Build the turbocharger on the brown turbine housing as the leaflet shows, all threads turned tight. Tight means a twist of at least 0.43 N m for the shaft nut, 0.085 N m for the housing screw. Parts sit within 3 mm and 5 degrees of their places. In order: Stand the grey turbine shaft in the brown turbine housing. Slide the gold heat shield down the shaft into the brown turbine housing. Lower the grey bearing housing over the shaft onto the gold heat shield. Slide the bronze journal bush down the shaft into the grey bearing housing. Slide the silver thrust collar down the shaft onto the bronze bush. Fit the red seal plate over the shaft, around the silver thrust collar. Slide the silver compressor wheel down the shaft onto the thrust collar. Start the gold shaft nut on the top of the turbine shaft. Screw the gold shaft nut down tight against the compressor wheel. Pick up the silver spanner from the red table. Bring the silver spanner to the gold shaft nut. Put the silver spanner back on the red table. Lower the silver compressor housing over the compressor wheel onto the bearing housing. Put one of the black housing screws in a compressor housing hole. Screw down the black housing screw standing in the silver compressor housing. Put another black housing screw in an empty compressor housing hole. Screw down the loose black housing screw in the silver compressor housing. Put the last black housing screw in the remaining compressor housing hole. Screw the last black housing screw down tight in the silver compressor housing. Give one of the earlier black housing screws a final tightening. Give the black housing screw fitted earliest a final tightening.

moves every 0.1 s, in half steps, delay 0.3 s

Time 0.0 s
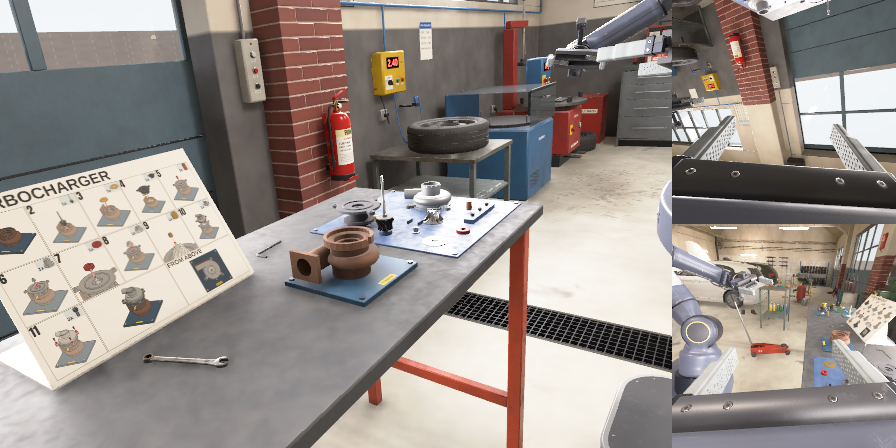C518 R651514566454507411412487545110e737471585 L617510456449507586416473452110e714476432

hold
B501502500
B502508500
B504516500
R497500497 L497500497 B506524501
B509532501
B511539501
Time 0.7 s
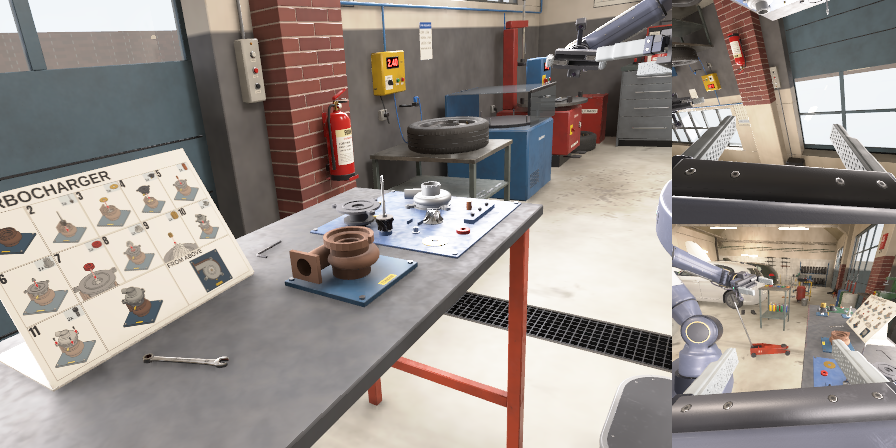C518 R649514565454507411412487545110e735471583 L615510454449507585417473452110e712476430

B512546500
B514553501
B515558501
B517562502
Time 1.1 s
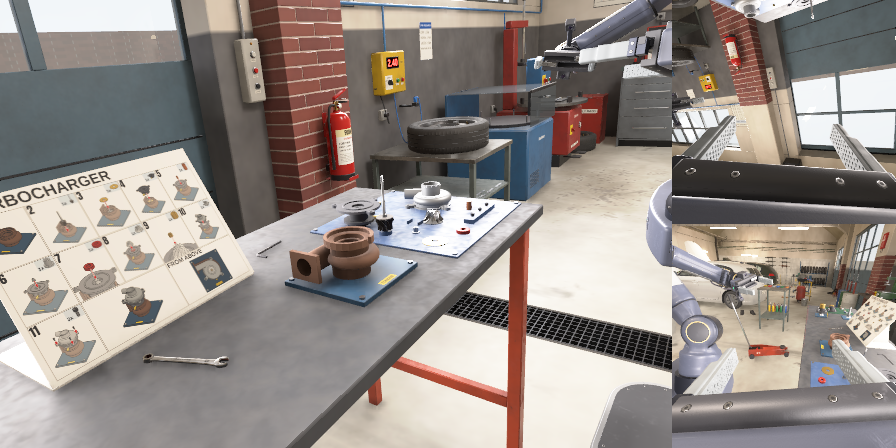C518 R636514556454507411412487545110e722471574 L602510445448507585417473452110e699476421

B518567501
B519570501
B519572501
R501498498 L501500498 B519573502
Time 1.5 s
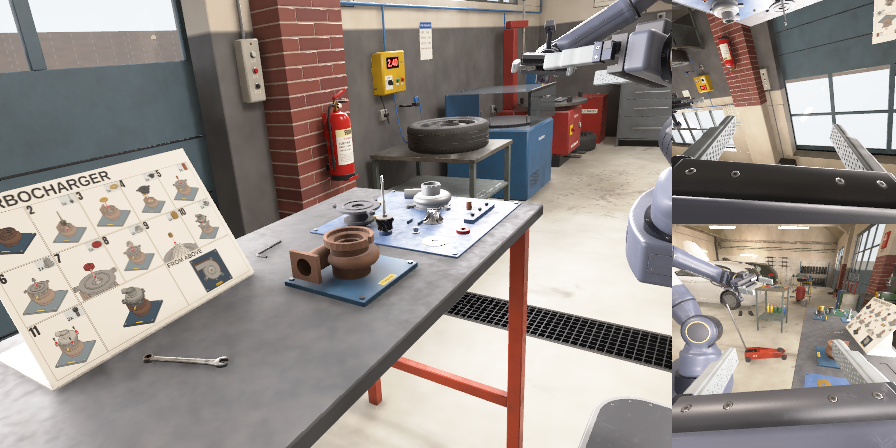C518 R615514540455507411411487544110e701471559 L581510429448507585417473452110e679476406

B520574502
B520574501
B519571501
B518570501
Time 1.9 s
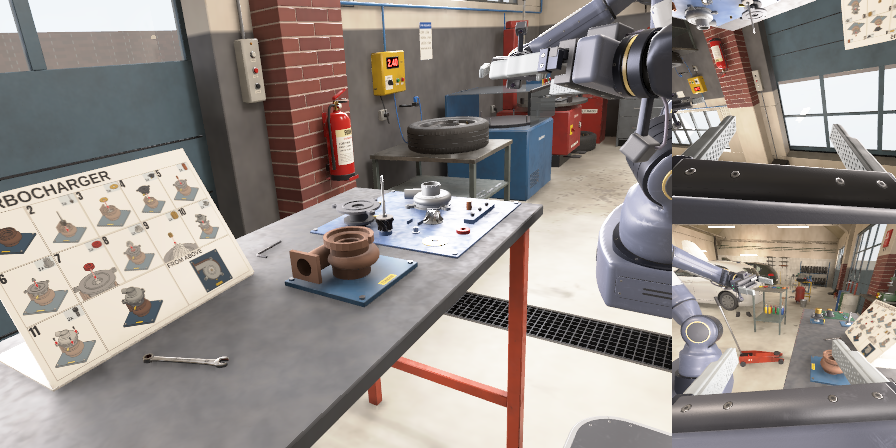C518 R590514521455507411411487544110e676471540 L557510410448507585417473451110e654476387

B517565502
B516560501
B515555501
B514550501
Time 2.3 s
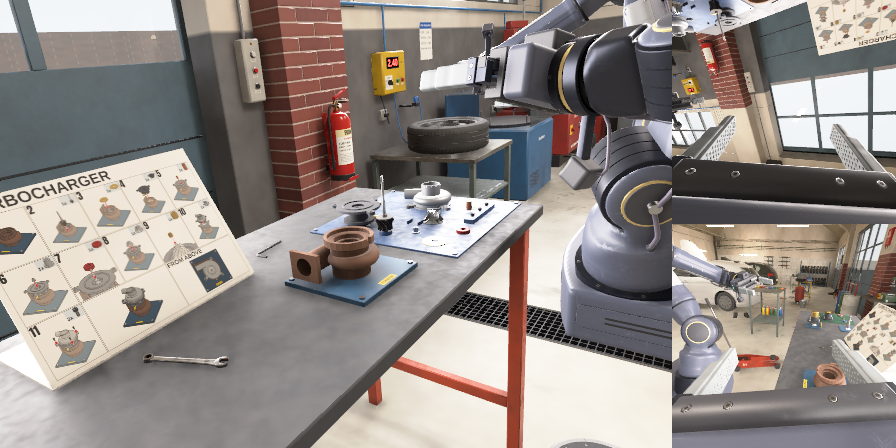C518 R566514503455507411411487544110e652471523 L533510391448507585417473451110e631476369

B512544501
B510538501
B507529500
B505521500
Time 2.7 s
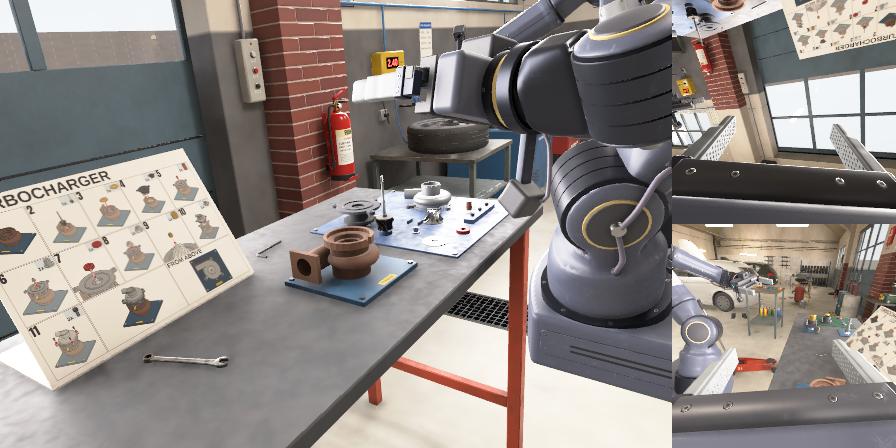C518 R548514489456507411411487543110e634471510 L516510378447507585417473451110e614476356

B504513500
hold
hold
hold
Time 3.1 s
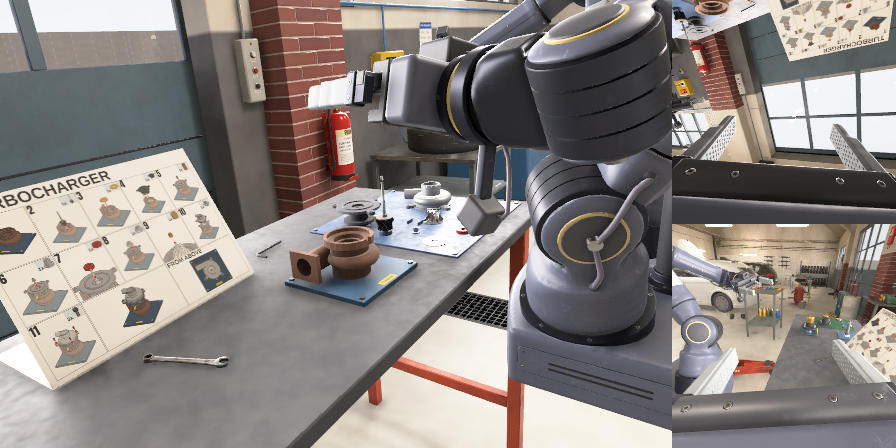C518 R540514483456507411411487543110e627471504 L508510372447507585417473451110e606476350

hold
hold
hold
hold
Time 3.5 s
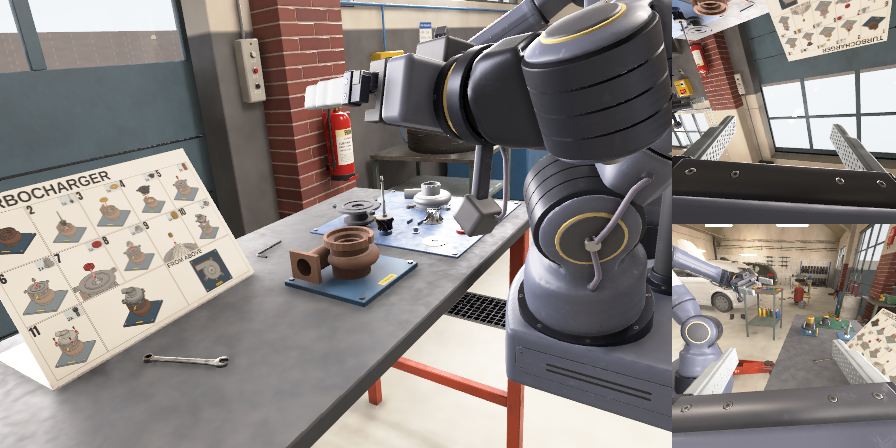C518 R541514484456507411411487543110e626471504 L508510372447507585417473451110e606476350

hold
R498500499500502500500
R491502501500504500500
R482506501501508498500
R471510501502512496500e502504505
R462512502502518496500e505504509
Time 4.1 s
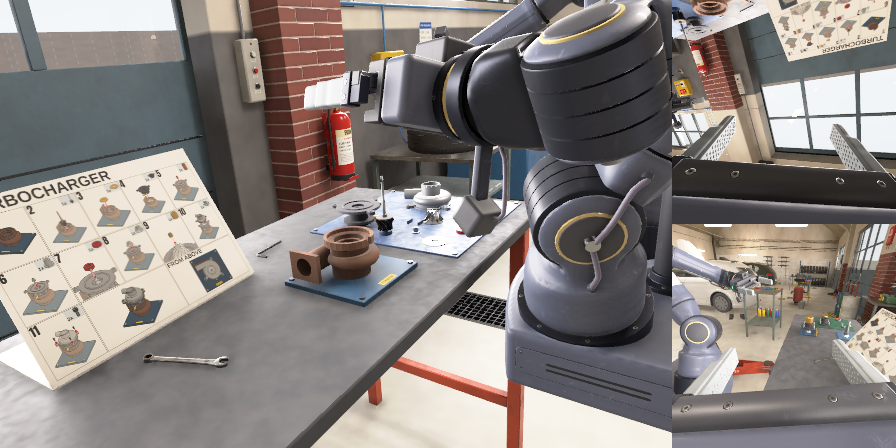C518 R540514483455507411411487544110e626471504 L508510372447507585417473451110e606476350

R456514506502522494500e505504509
R451516508501526492500e505504509
R444520509501530492500e504506510
R440522514500534489500e506508511
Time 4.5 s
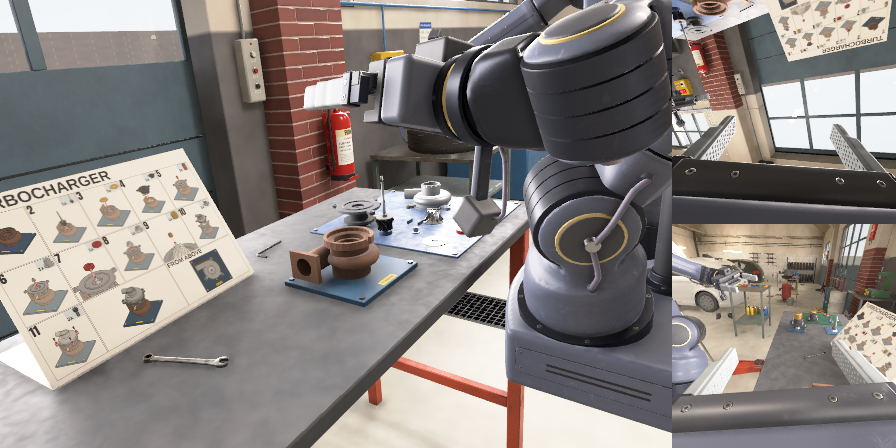C518 R532517484445510417417489554110e627472505 L508510372447507585417473451110e606476350

R442524519501536487500e506508511
R445526523500540485500e508508512
R447528528500542485500e509508515
R453530530501544483500e509508515
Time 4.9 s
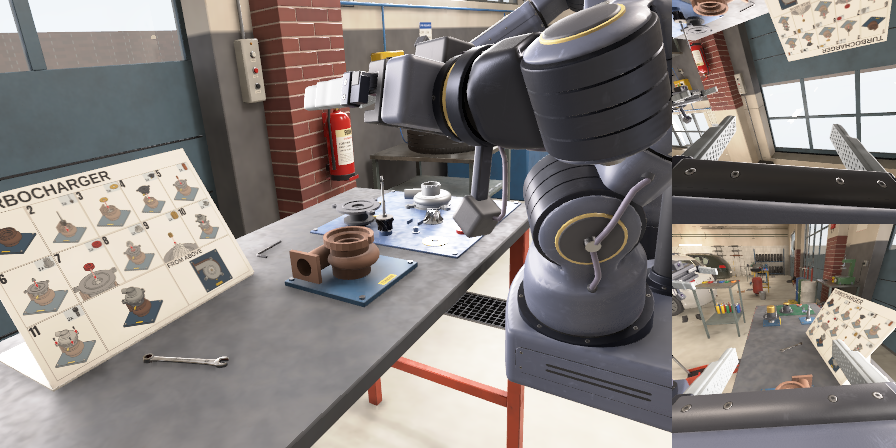C518 R520521487429515431430494571110e627474508 L508510372447507585417473451110e606476350

R459532535500544480500e509510515
R469534537500546480500e512510514
R481534540500544480500e512510514
R492534540500544478500e514510514
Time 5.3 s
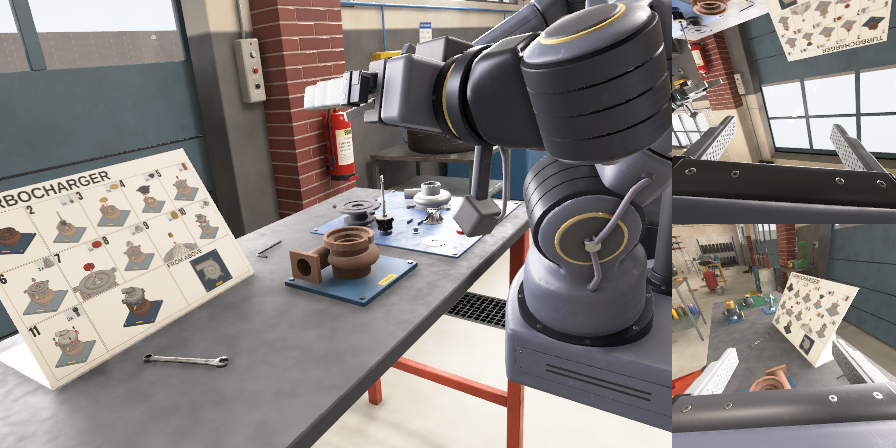C518 R510527493414524455454502589110e629476511 L508510372447507585417473451110e606476350

R502534542499544476500e514510514
R512534540499542476500e512510512
R521530539500542478500e512510512
R527528535500538478500e512510512
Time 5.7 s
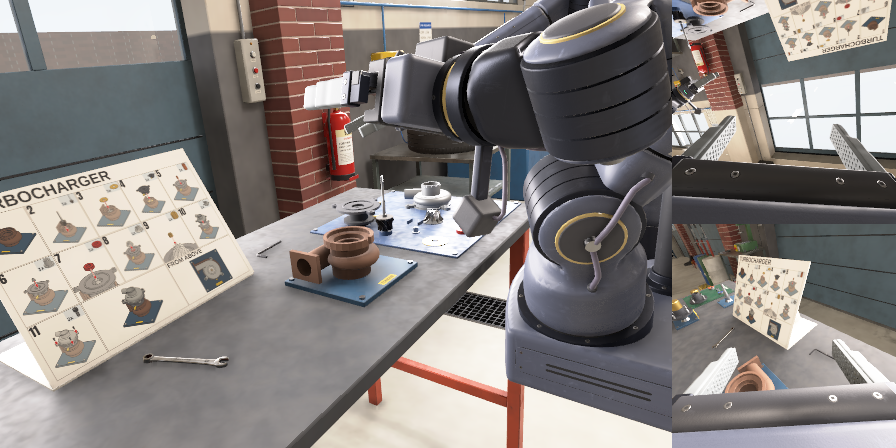C518 R508535501409538482484507598110e631478514 L508510372447507585417473451110e606476350

R534526534502536479500e512510512
R538524529502532479500e511510509
R539520527503528482500e511508509
R538516523502524484500e510508508
